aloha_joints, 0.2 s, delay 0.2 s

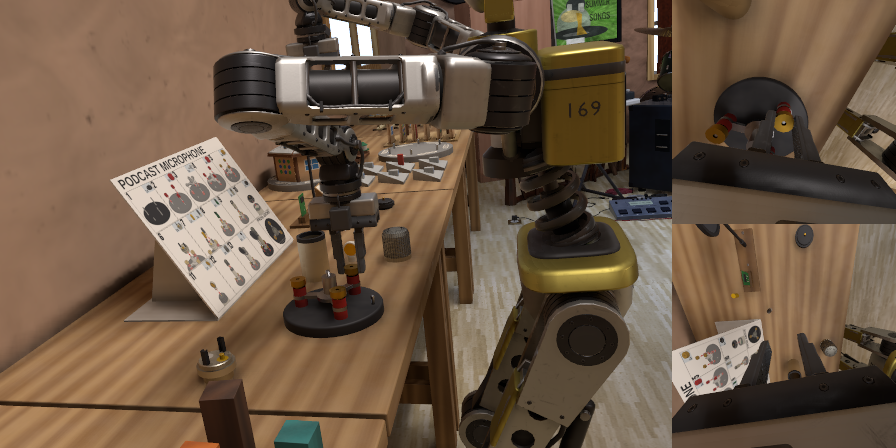R joints 120 56 -98 91 -75 109 -64, 441 -322 1146, 1 -5 -100, -99 -17 0, 37. L joints 100 24 -116 124 -95 67 -167, 308 64 889, 0 0 -100, -100 -8 0, 24. Torso joints 420. Base. Camera 29 1023 1256, 28 -92 -28, -96 -26 -13
[1.743, 0.420, -2.027, 2.156, -1.654, 1.165, -2.920, 0.22, 2.101, 0.982, -1.703, 1.596, -1.318, 1.895, -1.114, 0.34, 0.420, 0.000, 0.000, 0.000]

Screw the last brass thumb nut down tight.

[1.747, 0.423, -2.024, 2.159, -1.649, 1.168, -2.922, 0.32, 2.101, 0.982, -1.703, 1.596, -1.318, 1.894, -1.114, 0.34, 0.420, 0.000, 0.000, 0.000]
